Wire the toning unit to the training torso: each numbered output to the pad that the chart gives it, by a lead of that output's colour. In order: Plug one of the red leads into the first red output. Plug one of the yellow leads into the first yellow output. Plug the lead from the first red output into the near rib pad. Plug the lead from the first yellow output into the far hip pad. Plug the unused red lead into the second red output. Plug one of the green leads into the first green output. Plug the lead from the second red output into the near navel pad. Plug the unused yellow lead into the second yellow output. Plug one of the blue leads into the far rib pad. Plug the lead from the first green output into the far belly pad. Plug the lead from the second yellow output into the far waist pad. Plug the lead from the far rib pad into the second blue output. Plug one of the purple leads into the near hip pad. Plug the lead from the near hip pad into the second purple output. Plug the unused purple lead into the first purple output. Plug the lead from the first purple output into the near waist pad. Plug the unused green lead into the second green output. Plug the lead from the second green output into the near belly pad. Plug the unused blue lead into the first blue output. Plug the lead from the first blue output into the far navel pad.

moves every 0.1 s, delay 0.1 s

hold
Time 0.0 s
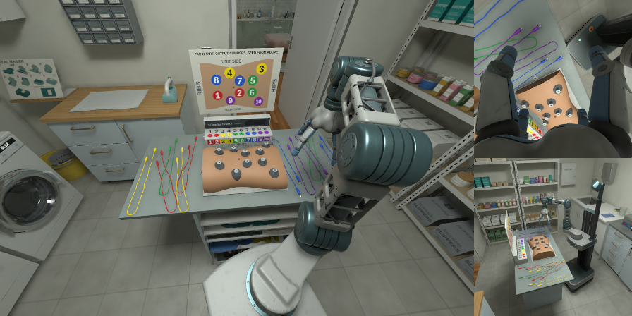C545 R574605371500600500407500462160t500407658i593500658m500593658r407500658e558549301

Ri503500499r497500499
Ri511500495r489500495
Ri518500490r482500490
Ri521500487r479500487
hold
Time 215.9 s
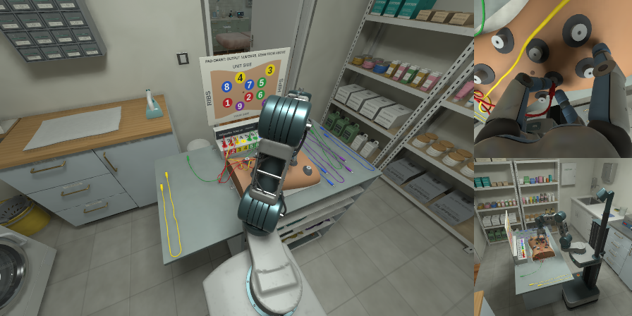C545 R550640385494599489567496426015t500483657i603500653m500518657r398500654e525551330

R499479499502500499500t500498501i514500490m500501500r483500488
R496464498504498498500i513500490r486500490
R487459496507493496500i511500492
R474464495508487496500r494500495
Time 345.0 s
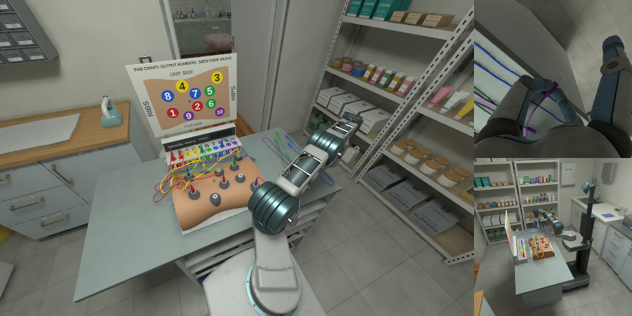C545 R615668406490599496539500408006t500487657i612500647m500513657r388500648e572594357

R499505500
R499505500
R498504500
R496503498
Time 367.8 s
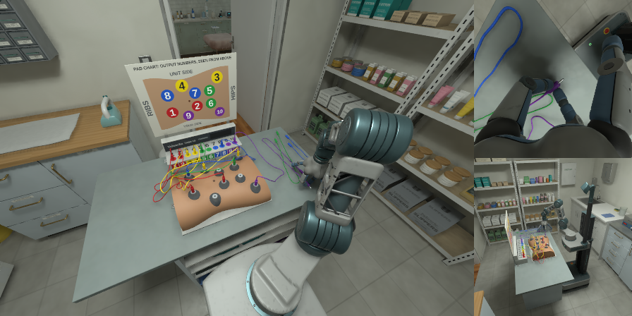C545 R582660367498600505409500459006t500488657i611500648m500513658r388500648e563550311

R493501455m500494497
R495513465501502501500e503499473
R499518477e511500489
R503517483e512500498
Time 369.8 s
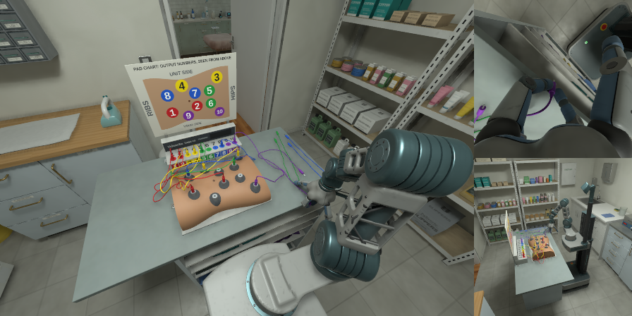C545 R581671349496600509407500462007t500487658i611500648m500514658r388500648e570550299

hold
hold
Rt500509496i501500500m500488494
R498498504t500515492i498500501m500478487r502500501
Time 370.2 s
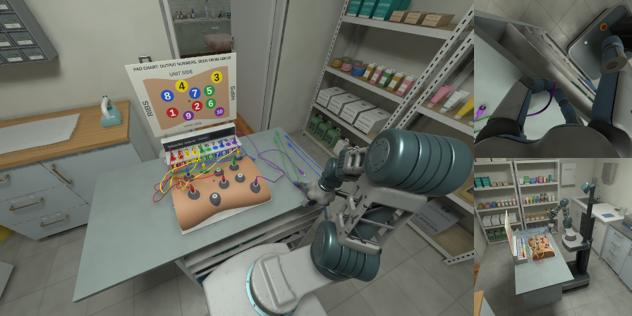C545 R581671349496600509407500462007t500487658i612500648m500513658r388500648e570550299

R501495499t500520488i495500504m500470480r504500503
R503489494500499499500t500520488i493500505r506500504e501499482
R502475493495500498500i493500504r507500504e499498477
R498463498492500497500t500514492i495500503m500478486r504500503
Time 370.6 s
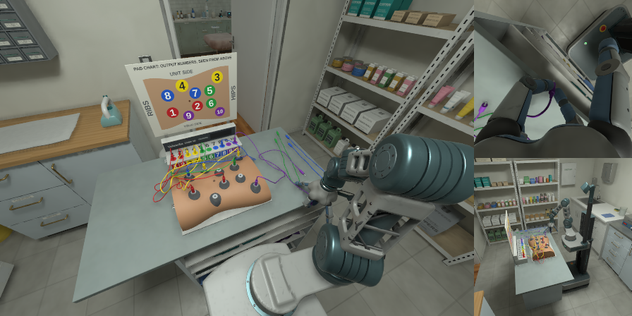C545 R582665346497600507408500462005t500489657i605500652m500513658r394500652e570550292

R484460514493500497500t500512494i496500502m500481489r504500502
R469462529t500514492i496500502m500478487
R460464535498500500500t500516491m500476485r500500499
R457467538t500518489i497500501m500473482r502500501
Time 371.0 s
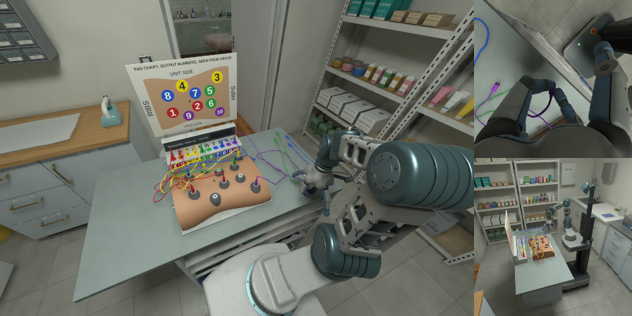C545 R571649356500600501408500462005t500489657i601500654m500513658r397500653e565549292

R455471540t500519488i497500501m500470480r504500502
R454475541r505500503
R453478542
R453481543r502500501
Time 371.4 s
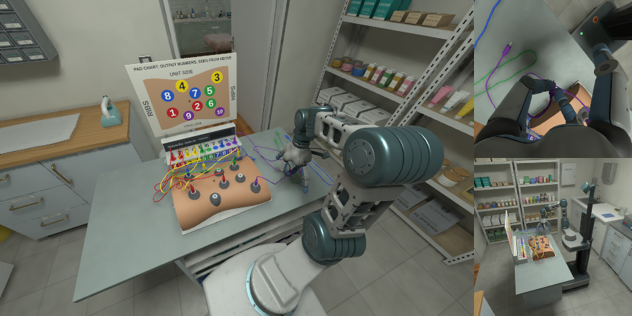C545 R552637373500600500408500462004t500489657i598500655m500513658r401500656e559549305

R453482542500502500500
R453482542500505500500
R453483542501513500500t500517490i499500501m500473482
R452484542501522500500t500519489m500471480
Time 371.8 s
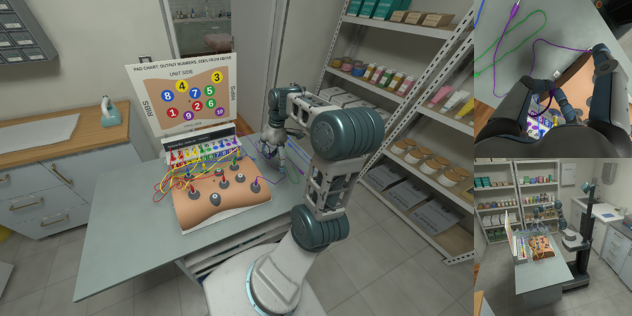C545 R532630391500600500404500471004t500489657i598500656m500513658r402500656e549551322

R452484542501527500500
R452486543500529500500
R452491543500530500500t500519488
R452497543501530500500
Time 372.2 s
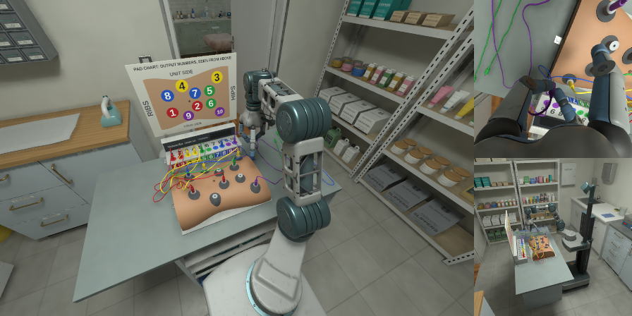C545 R511624409501600499401501513004t500489657i597500656m500513658r402500656e533557341

R452504543501530500500
R454511542501529500500
R463518535501523500500
R473522524501516500500e478529523
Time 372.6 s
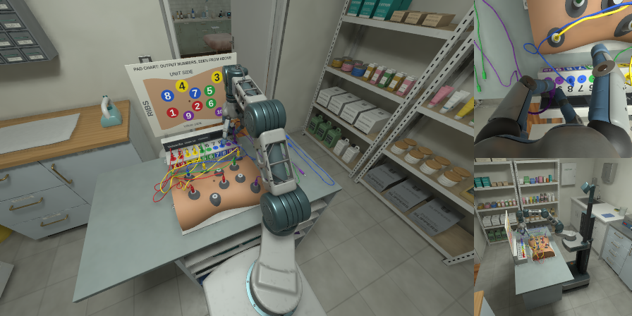C545 R492628426501600499414501551004t500489657i597500656m500513658r402500656e515569359

R487526513502509500500e495520512
R496529505502504500500e503506502
R497525500506501498500
R497518496510500494500
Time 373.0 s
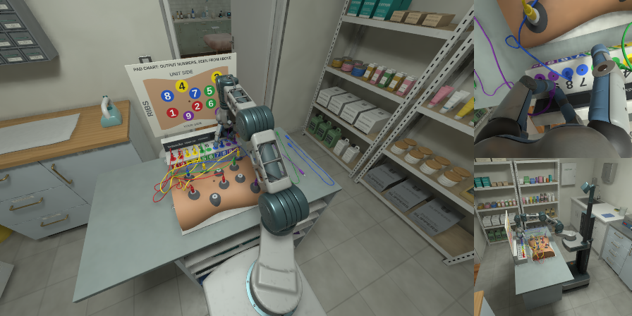C545 R487639429502600503419500559004t500489657i597500656m500513658r402500656e512573361

R500509496508499494500
hold
Rt500516490m500473482r501500500
Rt500511494i499500500m500482489
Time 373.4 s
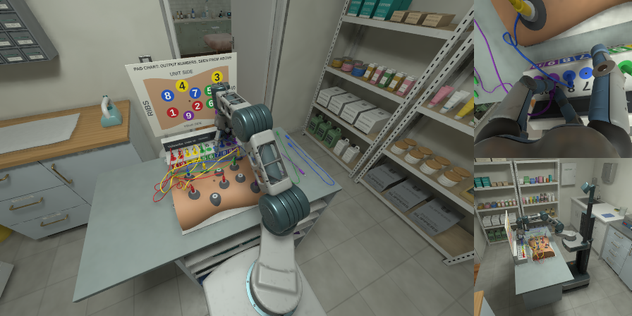C545 R488641429507599510419500558004t500489657i597500656m500513658r402500656e510571357

Rt500508496m500485492r501500500
R500500499
Ri501500499m500485492
R501503499501500501500t500509495
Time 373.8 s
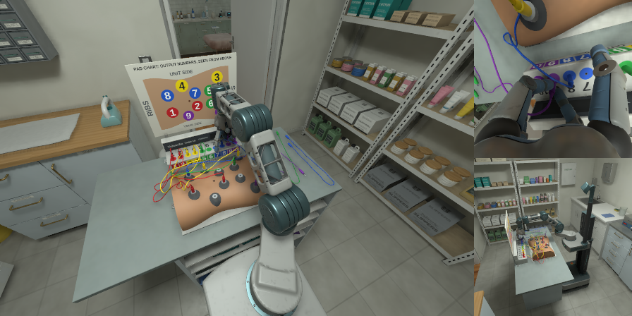C545 R487641429507599510419500558006t500488657i596500656m500513658r404500656e510571357

R501506499502500502500
R501505499
R500503500501500501500
R499503500
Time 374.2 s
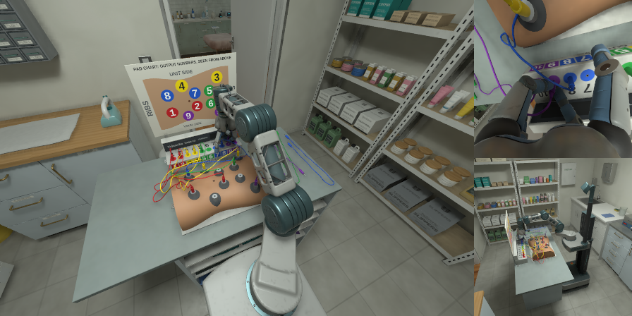C545 R488644429505599512419497558006t500488657i597500656m500513658r404500656e513570356

R500503500
hold
hold
hold
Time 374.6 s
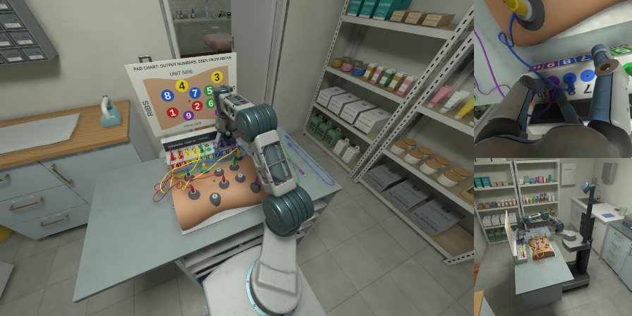C545 R488644429505599512419497558006t500489657i597500656m500513658r404500656e513570356

R501503500t500510495m500483491r499500500
R501505500t500511494m500482490
R501506501t500513493m500480488
R501507501t500515492m500477486
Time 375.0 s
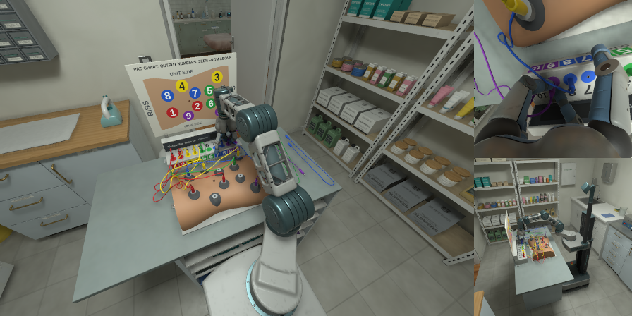C545 R488646429505599512419497558005t500489657i597500656m500513658r403500656e514570356

R501507501t500517490m500473483
R500508500t500519488m500471480
R500509500t500521487m500468477
R500511500t500523485m500465473
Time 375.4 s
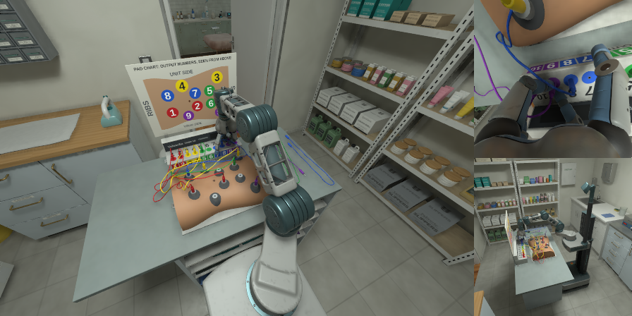C545 R488647429505599512419497558004t500490656i597500656m500513657r402500656e514571357

R501511501m500465474
R501511501
hold
R501510501
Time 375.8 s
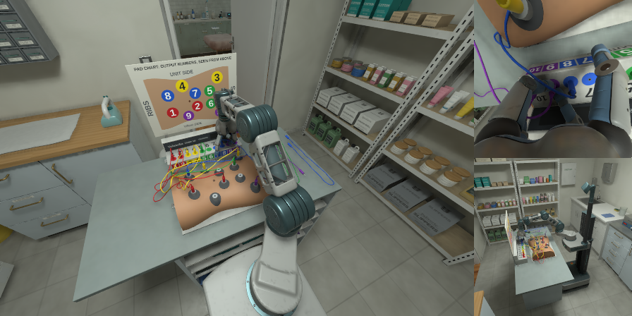C545 R488648429504599513419496558003t500490656i597500656m500513657r402500656e514571357

R501507501
R501503501
R501501501
R501500501
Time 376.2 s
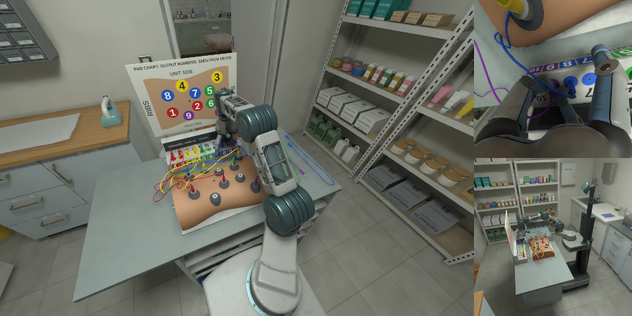C545 R488647429505599512419497558004t500490656i597500656m500513657r402500656e514570357

R501499501
hold
hold
R501499501
R501498501
hold
hold
R500500500
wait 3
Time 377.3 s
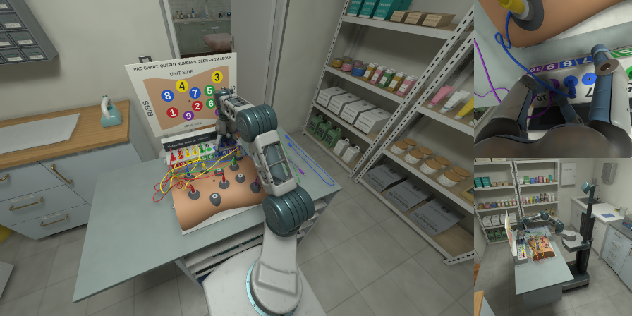C545 R488647429505599512419497558006t500488657i597500656m500514658r402500656e514570357

Rt500514492m500477486
Rt500502499m500496498
Rt500498500m500502500
Rt500497500m500503500
Rt500495499i505500498m500505499r495500498
Rt500494500i516500491m500505499r485500491
Ri516500491m500503500r481500488
Rt500498501i514500491r483500488
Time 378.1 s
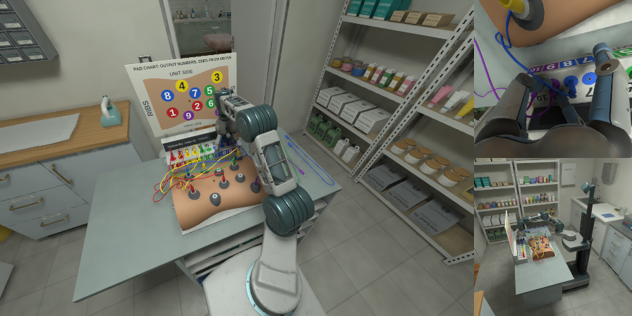C545 R488647429505599512419497558017t500482656i606500651m500519657r394500651e514571356

R500493500499500500500i511500492r487500490
R501476500497500501500i509500493r492500493
R505462500494498502500i507500494
R514456497492494503500i505500496r497500498
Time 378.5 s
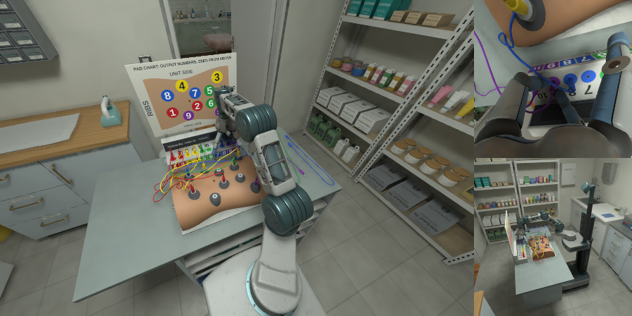C545 R488641429504600509418498558019t500481657i619500642m500520658r378500640e513570357

R529461492492487503500e525505505
R549474485495480501500i502500498e545502495
R563488480498474500500e555492482
R565500478499472500500e553487474
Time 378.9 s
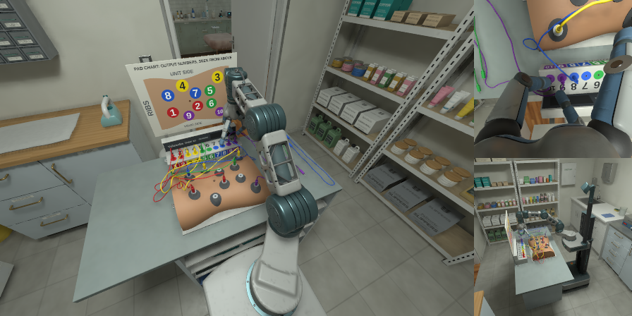C545 R503628424500600501408500538019t500481657i623500638m500520658r376500638e529569354

R563509478499472500500
R562516479499473500500
R564518479499473500500
R563520479499473500500i500500501
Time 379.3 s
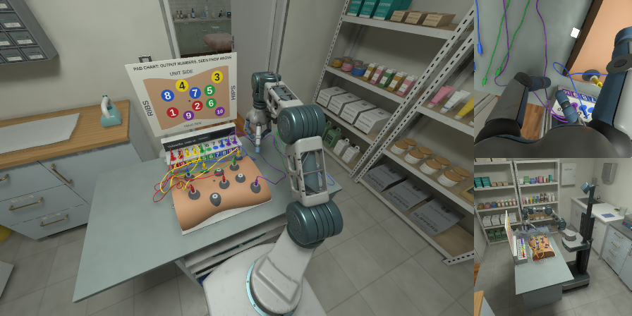C545 R531632415500600500400500497019t500481657i624500638m500520658r376500638e548563343

R562520480500475500500
R562520479500478500500
R562520479500483500500
R561520480500491500500
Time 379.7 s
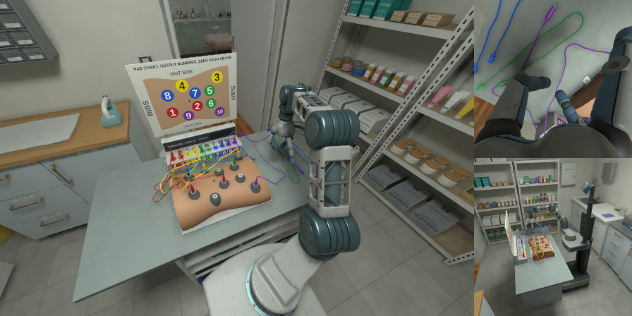C545 R558640406500600500407500462019t500481657i624500638m500520658r376500638e561562334

R556518481500497499500
R545514485500499499500i500500499
R530510490
R514505495
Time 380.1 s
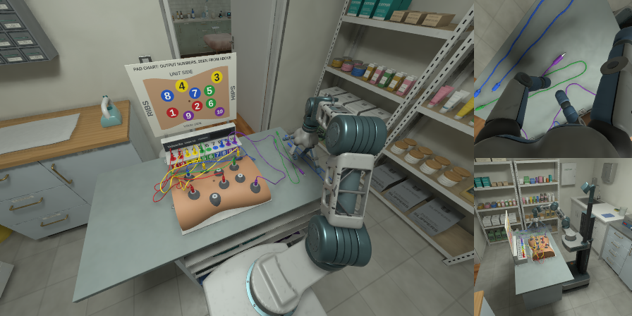C545 R579647399500600500410500457019t500481657i624500638m500520658r376500638e570562330

R504501499
hold
hold
hold
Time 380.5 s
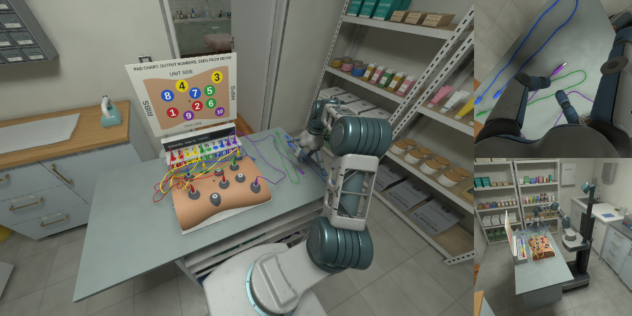C545 R582648398500600500410500457019t500481657i624500638m500520658r376500638e570562330

R501515494500501500500e504506498
R503530489500502500500
R505534488500503501500
R502530492
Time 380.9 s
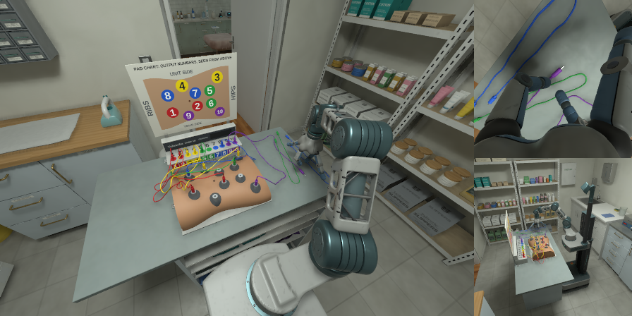C545 R582656395500600500409500459019t500481657i624500638m500520658r376500638e572565329

R501526495500501500500
R501520498
R500511499
hold
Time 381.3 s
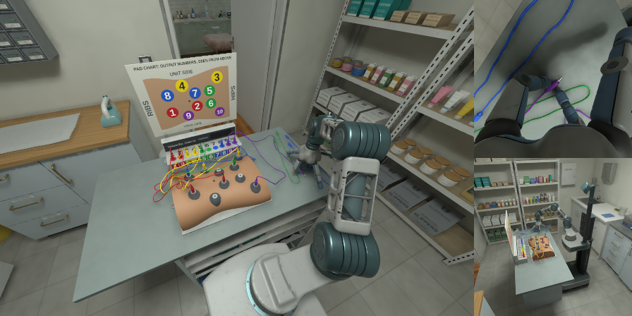C545 R583666393500600500408500460019t500481657i624500638m500519657r376500638e573567331

R500502500t500499500
hold
Rt500504500m500496500
hold
Rm500496500
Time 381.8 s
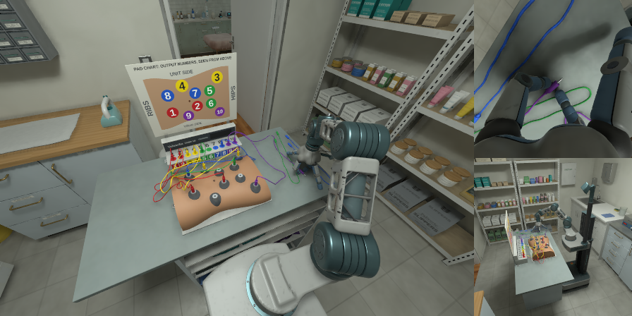C545 R583666393500600500408500460014t500484657i624500638m500517657r376500638e573567331

Rt500504500m500496500
Rt500504500m500496500
Rt500504500m500496500
Rt500500499m500499500
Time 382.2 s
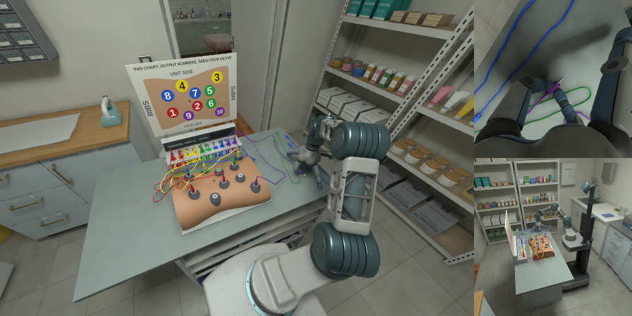C545 R583666393500600500408500460007t500487657i624500638m500514658r376500638e573567331

Rt500502499i498500502m500496498r502500502
Ri496500503r504500503
Rt500503499i495500504m500496498r505500504
Ri495500504r505500504
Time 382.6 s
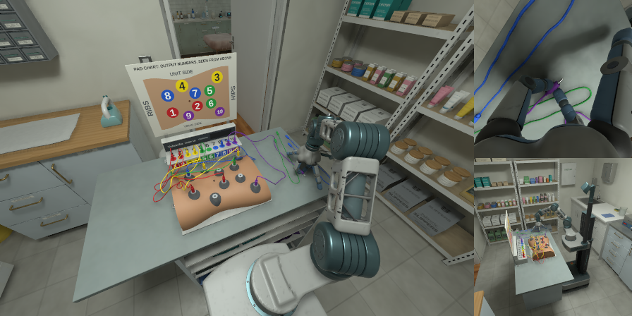C545 R583666393500600500408500460006t500488657i620500641m500513657r380500641e573567331

Ri493500505r507500505
hold
R500501500i495500504r505500504
R500498500
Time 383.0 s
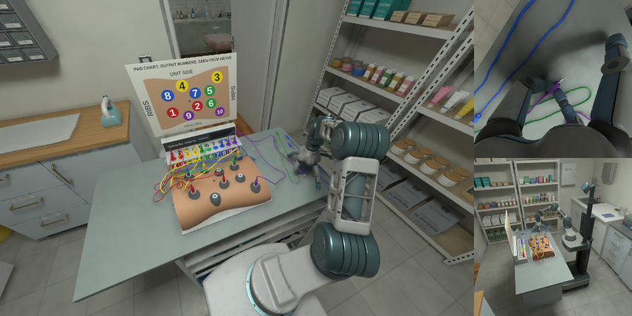C545 R583666393500600500408500460006t500488657i614500646m500513657r386500646e573567331

R500493499
R499486496i498500501r502500501
R498482490501500501500
R495484475503501502500
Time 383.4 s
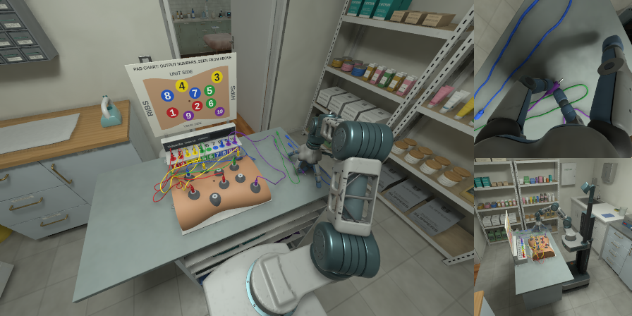C545 R583662391499600501408500460006t500488657i611500648m500513657r389500648e573564327

R493488459505501502500
R491489451506501502500
R490490450505500503500
R490491451503500502500
